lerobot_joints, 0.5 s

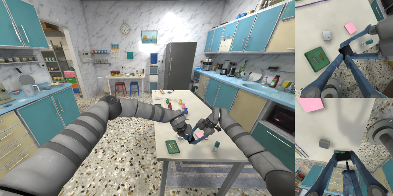R joints 64 22 -45 56 -142 111 51, 684 -158 910, 2 43 -90, -90 -39 -20, 39. L joints 99 6 -115 77 -102 44 -133, 653 -122 942, 37 -41 -83, -36 -89 27, 6. Camera 110 23 1461, 88 22 -41, 24 -97 0
{"right_j1.pos": 64.3, "right_j2.pos": 22.1, "right_j3.pos": -45.4, "right_j4.pos": 56.4, "right_j5.pos": -142.1, "right_j6.pos": 111.4, "right_j7.pos": 51.2, "right_grip.pos": 32, "left_j1.pos": 99.4, "left_j2.pos": 6.3, "left_j3.pos": -115.5, "left_j4.pos": 77.2, "left_j5.pos": -102.4, "left_j6.pos": 43.9, "left_j7.pos": -132.9, "left_grip.pos": 5}

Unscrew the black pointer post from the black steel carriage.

{"right_j1.pos": 64.4, "right_j2.pos": 22.1, "right_j3.pos": -45.4, "right_j4.pos": 56.5, "right_j5.pos": -142.0, "right_j6.pos": 111.5, "right_j7.pos": 51.2, "right_grip.pos": 24, "left_j1.pos": 95.3, "left_j2.pos": 7.9, "left_j3.pos": -108.9, "left_j4.pos": 76.8, "left_j5.pos": -108.5, "left_j6.pos": 49.8, "left_j7.pos": -66.7, "left_grip.pos": 0}
